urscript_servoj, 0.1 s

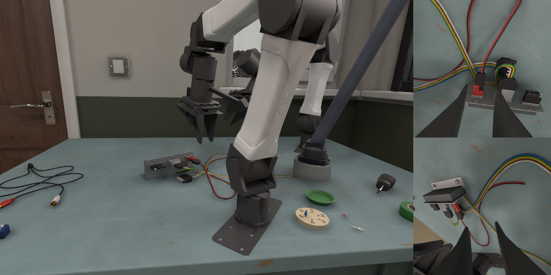R joints 60 -9 119 34 82 -93, 266 16 137, 18 57 -80, -36 -72 -59, 31. L joints 28 -18 120 67 91 7, 233 208 116, 18 -7 -98, 35 94 0, 33. Camera -74 677 262, 53 -81 -25, -84 -55 2
servoj([1.0492, -0.1554, 2.0807, 0.5896, 1.4385, -1.6161]) # right
rq_move(151) # right
servoj([0.4812, -0.3069, 2.0858, 1.1731, 1.5940, 0.1219]) # left
rq_move(143) # left

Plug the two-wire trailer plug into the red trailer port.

servoj([0.4862, -0.3520, 2.0454, 1.2420, 1.5950, 0.1278]) # left
